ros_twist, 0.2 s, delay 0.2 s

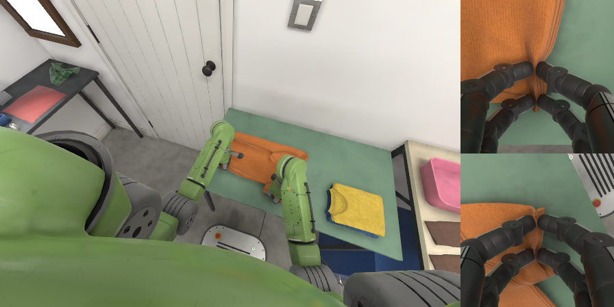R 351 -111 817, -6 -6 -100, -82 57 2, 0, tips 18 -8 147, 18 8 147, -18 6 147, -18 -9 147. L 429 162 807, -5 0 -100, -100 0 5, 0, tips 18 4 147, 18 -11 147, -18 -9 147, -18 7 148. Base. Camera 95 20 1566, 47 15 -87, 30 -95 0

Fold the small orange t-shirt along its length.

right_twist: {linear: {x: -0.030, y: 0.001, z: 0.019}, angular: {x: -0.08, y: 0.14, z: 0.00}}
right_gripper: {position: 0.000}
right_thumb: {thumb_x: 0.000, thumb_y: 0.000, thumb_z: 0.000}
right_index: {index_x: 0.000, index_y: 0.000, index_z: 0.000}
right_middle: {middle_x: 0.000, middle_y: 0.000, middle_z: 0.000}
right_ring: {ring_x: 0.000, ring_y: 0.000, ring_z: 0.000}
left_twist: {linear: {x: -0.040, y: 0.002, z: 0.008}, angular: {x: 0.00, y: 0.12, z: 0.00}}
left_gripper: {position: 0.000}
left_thumb: {thumb_x: 0.000, thumb_y: 0.000, thumb_z: 0.000}
left_index: {index_x: 0.000, index_y: 0.000, index_z: 0.000}
left_middle: {middle_x: 0.000, middle_y: 0.000, middle_z: 0.000}
left_ring: {ring_x: 0.000, ring_y: 0.000, ring_z: 0.000}
cmd_vel: {linear: {x: 0.000, y: 0.000}, angular: {z: 0.00}}
